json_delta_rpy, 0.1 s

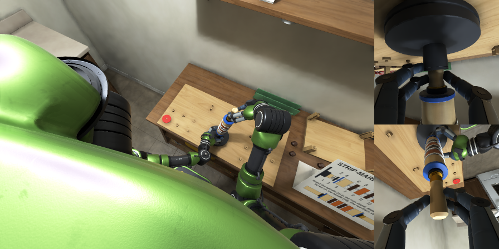R 461 -7 366, 14 51 -85, -96 27 1, 21, tips 0 -18 145, 12 20 147, -12 19 146. L 461 3 83, 80 -37 -46, 49 85 17, 25, tips 0 19 144, 12 -28 146, -12 -18 146. Base. Camera 83 29 931, 35 20 -91, 50 -87 0

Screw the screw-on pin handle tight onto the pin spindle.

{"right": {"rotation": {"roll": 0.0, "pitch": 0.1, "yaw": -12.2}, "grip": 0.05}, "left": {"grip": 0.08}}
